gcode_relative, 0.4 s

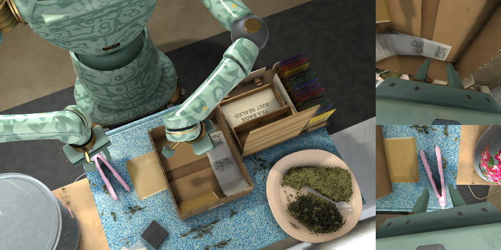R 530 -145 65, 21 3 -98, 24 -97 2, 48. L 586 166 87, -1 37 -93, -100 -2 0, 42. Base. Camera 893 3 1147, -32 11 -94, 36 93 -2

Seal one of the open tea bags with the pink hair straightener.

T2 G91 G1 X-1.8 Y15.7 Z-34.6 A-14.7 B-0.4 C-1.5 S41.9
